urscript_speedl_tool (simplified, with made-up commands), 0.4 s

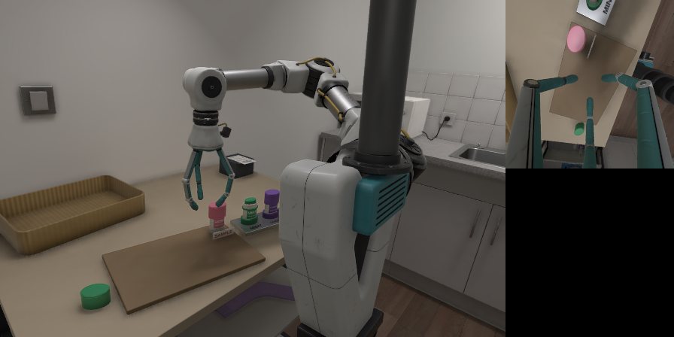R -101 348 739, 0 100 1, 45 0 -89, 55, tips 0 -34 199, 30 17 199, -29 17 199. Camera 497, 2 32 95, 100 -6 0

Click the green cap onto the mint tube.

speedl(in_tool([-0.229, 0.086, 0.003, -0.01, -0.01, 0.14]), a=5)
rq_move(175)
set_thumb([0.000, 0.000, 0.000])
set_index([0.000, 0.000, 0.000])
set_middle([0.000, 0.000, 0.000])
